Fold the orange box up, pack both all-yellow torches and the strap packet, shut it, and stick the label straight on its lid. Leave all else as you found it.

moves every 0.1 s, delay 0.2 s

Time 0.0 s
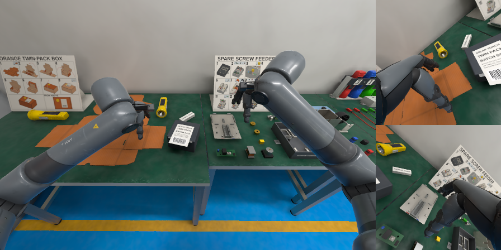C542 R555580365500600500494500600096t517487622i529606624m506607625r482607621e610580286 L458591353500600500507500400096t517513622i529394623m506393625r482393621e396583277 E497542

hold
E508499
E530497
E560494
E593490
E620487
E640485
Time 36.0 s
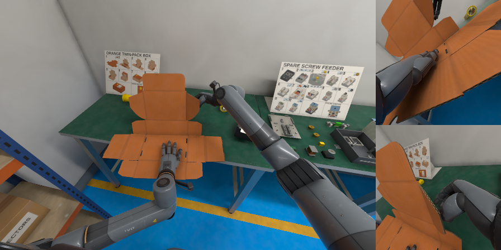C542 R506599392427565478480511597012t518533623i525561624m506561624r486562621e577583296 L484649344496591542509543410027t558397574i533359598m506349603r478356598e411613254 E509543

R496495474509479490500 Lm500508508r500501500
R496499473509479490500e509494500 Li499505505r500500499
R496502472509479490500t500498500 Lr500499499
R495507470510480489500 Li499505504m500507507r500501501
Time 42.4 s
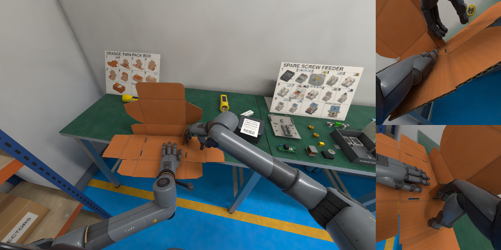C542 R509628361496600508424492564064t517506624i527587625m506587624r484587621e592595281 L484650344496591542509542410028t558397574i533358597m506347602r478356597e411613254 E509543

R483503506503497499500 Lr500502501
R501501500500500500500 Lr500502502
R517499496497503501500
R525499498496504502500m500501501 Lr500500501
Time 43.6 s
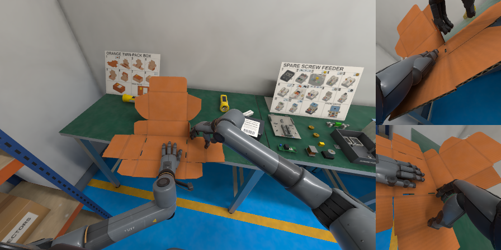C542 R519628364491600500430493571064t517506624i527587625m506587625r484587621e596594279 L484650344496591542509542410028t558397574i533357596m506347601r478356596e411613254 E509543

hold
Lr500502503
Li499502503r500503503
R499501501 Lr501504504
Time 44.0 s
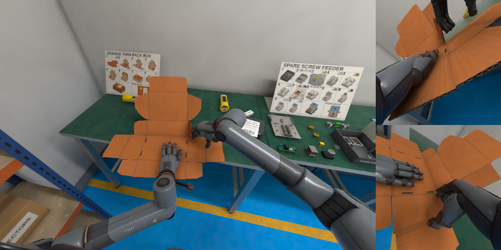C542 R519628364491600500430493571064t517506624i527587625m506587624r484587621e596594279 L484650344496591542509542410028t558397574i533357596m506347601r478355597e411613254 E509543

R499501502 Lr500503503
Li500502502
Li499503503r500502502
Li499502503
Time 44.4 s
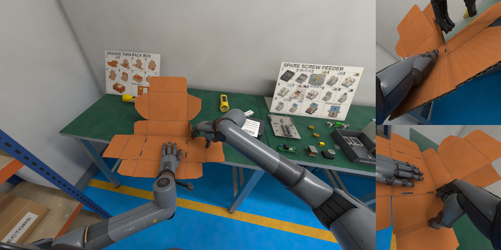C542 R519628365491600500430493571064t517506624i527587625m506587624r484587621e596594279 L484650344496591542509542410028t558397574i533357597m506347601r478356597e411613255 E509543

L500506500
L504499501496494500500i500502502
L508491503496487500500
L500489505497489500500i500502502
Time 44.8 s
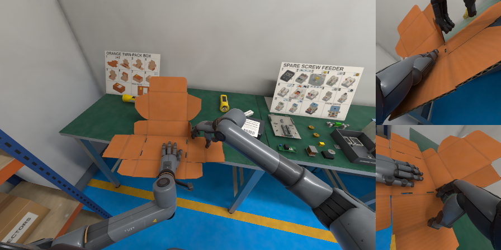C542 R519628365491600500430493571064t517506624i527587625m506587624r484587621e596594279 L485649344494591540514541410027t558397574i533359599m506349604r478357598e413614255 E509543

L486490506i500499498m500502503r500499499
L472494507499501500500i500497496m500497497r500498498
L462498508499506499500m500495495e464480494
L459500509499508500500m500496495e458473493
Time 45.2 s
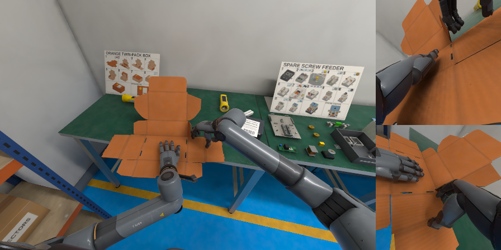C542 R519628364491600500430493571064t517506624i527587625m506587624r484587621e596594279 L479645346491592538519539410024t558397574i533362602m506352607r478357598e413615254 E509543

L460500510499509500500e462470491
L464499510500508500500i500496496e469472492
L470500510500506500500m500499499e476476496
L480500513500504500500
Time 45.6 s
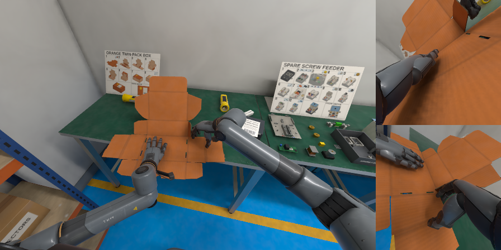C542 R519627364491600500430493571064t517506624i527587625m506587624r484587621e596594279 L460645350497593537507537408027t558397574i533360600m506348602r478356597e397602251 E509543

L491501515i500497496
L498501515i500498497
L501501515
L502500515
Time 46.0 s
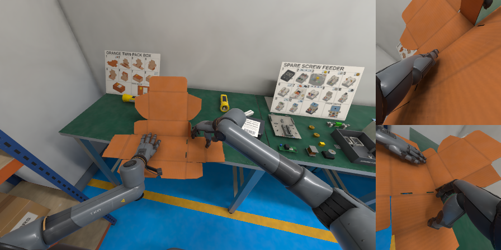C542 R519628364491600500430493571064t517506624i527587625m506587624r484587621e596594279 L456646356498593537505537407028t558397574i533359599m506347601r478356597e394599253 E509543

L502500514
L502500514
L503499513
L505493503
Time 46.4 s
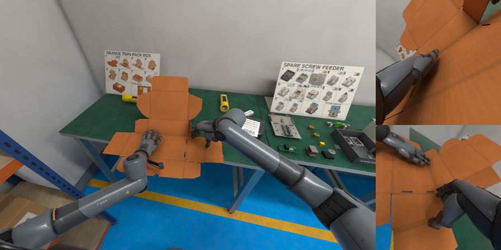C542 R519627364491600500430494571064t517506624i527587625m506587624r484587621e596594279 L457645363498593537505537407027t558397574i533359599m506347601r478356597e397601258 E509543

L510484490e498497501
L517476483499497500500e502501503
L525472481499493500500e512510507
L532469481499491500500e523518513
